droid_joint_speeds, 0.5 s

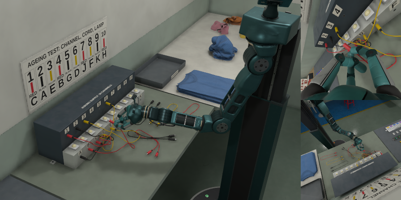R joints 54 14 90 128 16 48, 388 -520 944, 30 -76 -58, -25 52 -81, 13, tips 0 29 106, 6 4 150, -7 4 150. Torso joints 676. Base. Camera 1534 421 2009, -71 -46 -53, -56 83 3

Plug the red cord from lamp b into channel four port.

[0.07, 0.76, -0.78, 0.25, 0.69, -0.11, 0.91, 0.000, 0.000, 0.000, 0.000, 0.000, 0.000, 0.000, 0.000, 0.000, 0.000, 0.000, 0.000, 0.000]
